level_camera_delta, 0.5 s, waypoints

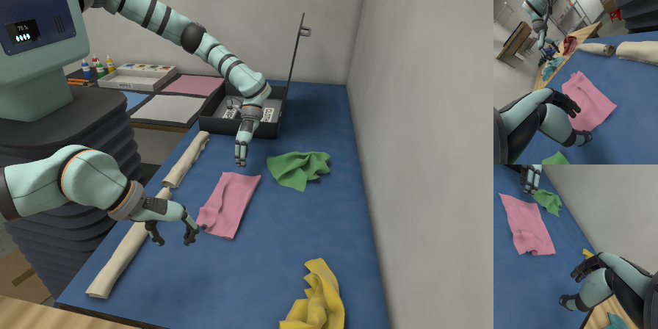R -137 425 358, 2 100 0, 98 -2 18, 34, tips 13 16 104, 18 63 105, 4 63 105. L -11 470 688, 0 100 -5, 22 5 97, 35, tips 12 -16 105, 18 -64 105, 4 -63 105. Base. Camera 527, 0 58 81, 100 0 0

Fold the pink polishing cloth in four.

R500500500500500500501t500500500i500499500m500500500 L496545479501506501499t500500500i500500500m500500500 B500500500
